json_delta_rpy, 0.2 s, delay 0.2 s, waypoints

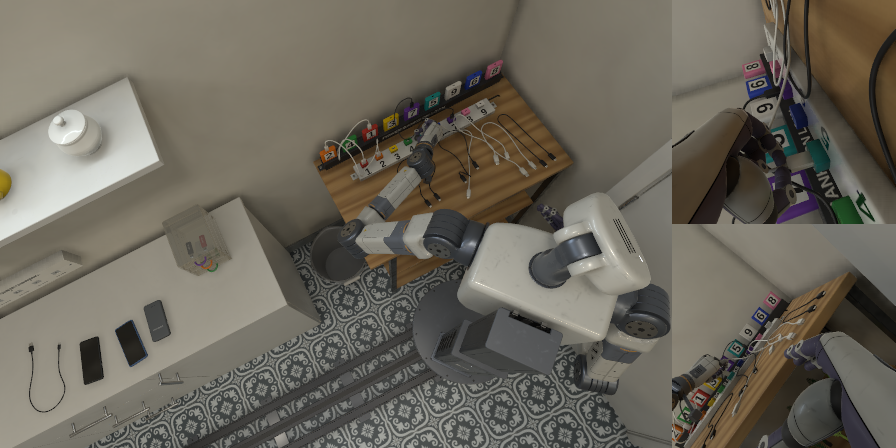R 345 -32 842, -3 100 2, 100 3 2, 96, tips 15 -12 123, 21 106 124, 4 106 125, -13 107 122, -28 104 102. L 521 447 886, 56 70 -44, -79 62 -2, 0, tips 17 -39 105, 19 -53 107, 7 -44 63, -10 -41 57, -22 -42 51. Base. Camera -270 211 2256, 23 25 -94, 42 -90 -13

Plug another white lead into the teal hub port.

{"right": {"position": {"x": 0.9, "y": 2.5, "z": 0.7}, "rotation": {"roll": -0.4, "pitch": -0.4, "yaw": 0.4}, "ring": {"ring_x": 0.0, "ring_y": -0.1, "ring_z": 0.0}}, "left": {"position": {"x": -0.3, "y": 0.8, "z": -0.4}, "rotation": {"roll": 0.6, "pitch": 1.3, "yaw": 0.7}, "grip": 0.12, "thumb": {"thumb_x": 1.1, "thumb_y": 12.9, "thumb_z": 3.8}, "index": {"index_x": -2.1, "index_y": -13.5, "index_z": 1.3}, "middle": {"middle_x": 0.0, "middle_y": 1.2, "middle_z": 9.9}, "ring": {"ring_x": 0.0, "ring_y": 1.0, "ring_z": 6.0}, "little": {"little_x": 1.1, "little_y": 2.2, "little_z": 7.9}}, "base": {"forward": 0.5, "left": -0.2, "turn_left": 0.0}}
